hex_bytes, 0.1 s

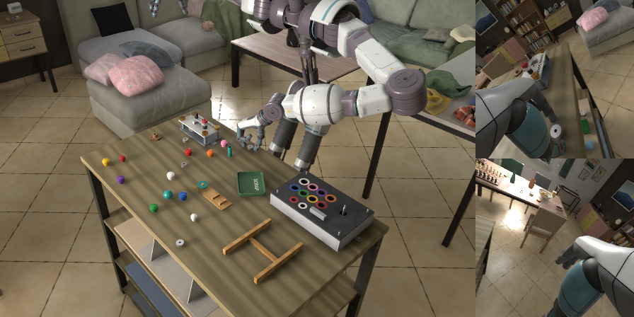R -309 550 1866, 1 100 0, -97 1 -25, 119, tips 21 -14 152, 30 130 154, 6 130 155. L 53 942 1361, 0 100 0, 88 0 -47, 21, tips 22 -29 154, 22 -86 155, 8 -54 93. Base. Camera 1862, 0 60 80, 100 0 0

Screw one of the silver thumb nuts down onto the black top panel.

8008008008008008000008008008008008008008008008008038067FF800800800DC68007DA7F98028207FE800800800800800800
